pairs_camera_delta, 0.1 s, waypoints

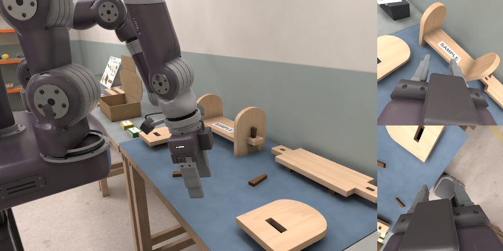R 24 116 596, 24 90 35, -26 41 -87, 62. L 24 -52 1091, 50 20 84, 87 -8 -49, 49. Base. Camera 476, -5 -94 -33

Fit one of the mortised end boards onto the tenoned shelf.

R: position x=+68 y=+3 z=+38 rotation rx=-15.1 ry=-19.9 rz=-20.4 | L: position x=-23 y=+15 z=+40 rotation rx=+14.3 ry=-16.8 rz=+21.8 | base forward=+0 left=+0 turn_left=+0.0
